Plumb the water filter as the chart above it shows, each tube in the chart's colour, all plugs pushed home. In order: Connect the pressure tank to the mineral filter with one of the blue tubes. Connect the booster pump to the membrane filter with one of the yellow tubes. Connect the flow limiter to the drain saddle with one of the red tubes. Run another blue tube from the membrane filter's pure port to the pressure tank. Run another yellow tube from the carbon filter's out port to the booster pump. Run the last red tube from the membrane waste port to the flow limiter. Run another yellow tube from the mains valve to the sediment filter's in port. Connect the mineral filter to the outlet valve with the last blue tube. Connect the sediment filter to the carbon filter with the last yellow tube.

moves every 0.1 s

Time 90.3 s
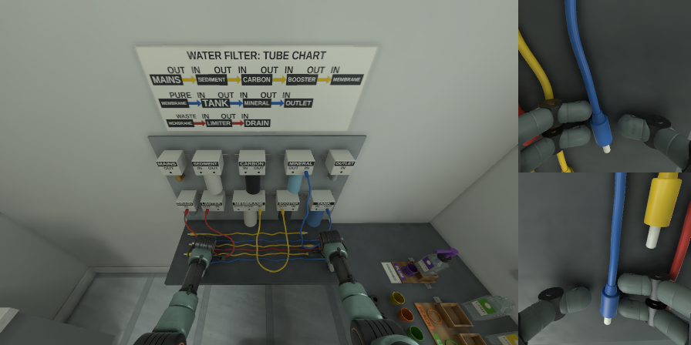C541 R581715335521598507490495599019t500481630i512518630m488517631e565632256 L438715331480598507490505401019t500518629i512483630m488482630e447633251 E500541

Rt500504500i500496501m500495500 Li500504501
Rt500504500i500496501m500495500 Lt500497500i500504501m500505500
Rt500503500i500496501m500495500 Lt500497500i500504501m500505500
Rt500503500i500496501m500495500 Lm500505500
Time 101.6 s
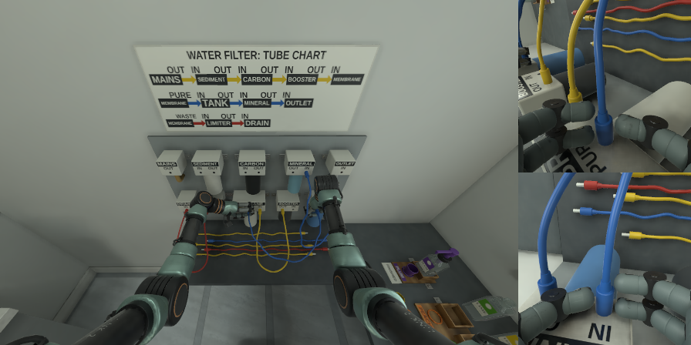C542 R568667368514597518402516490018t500481629i512517630m488517630e560620278 L490666368577560521437576512019t500519630i512483630m488483630e443623275 E500541

Rt500496501i500504501m500504501 Lt500504500i500496501m500496501
Rt500499500i500501500m500502500 L500498497t500501499i500499500
R500497496t500501500i500499500 L500498496i500501500m500501500
R500494491m500499500 L497496491t500499500m500501500
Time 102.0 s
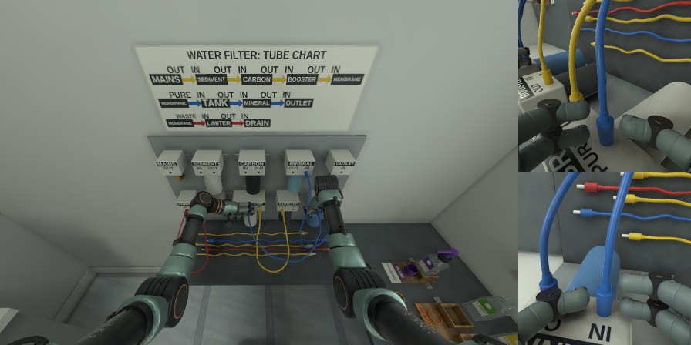C541 R568666367514597518402516490023t500479629i512519631m488520631e560621278 L490666367577560521437576512023t500521629i512481630m488481631e443623275 E500541

R502490485500500499500m500499500 L493493483
R508485480500501496500 L489489474
R516482475499502494500 L487486466
R523482470499502492500 L484481461500497501500
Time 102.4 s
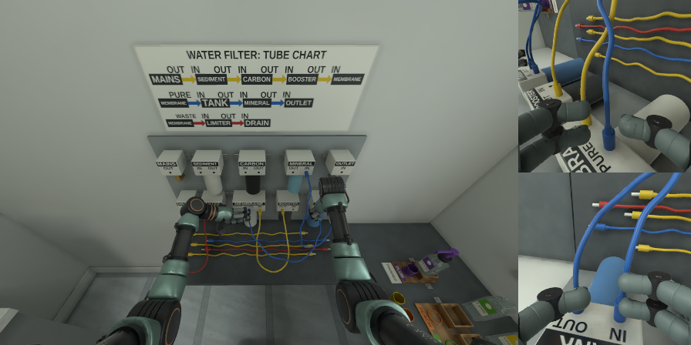C542 R573660358520596517403522492022t500480629i512519631m488519631e561624272 L485661355576561522436576512022t500520629i512481630m488481630e441629264 E500541

R525487468499502491500 L482477461499494504500
R519494466499502494500 L479476465499490507500
R513500466499503498500 L476478472499487508500
R517503468499506501500 L474487476498485508500
